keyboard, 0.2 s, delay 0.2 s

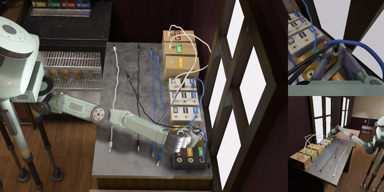R 291 1329 968, 56 58 59, 73 0 -69, 15. Base. Camera 1433, 2 74 67, 100 -3 0

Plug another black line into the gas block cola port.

> d1 f14 w1 k1 j1 x15
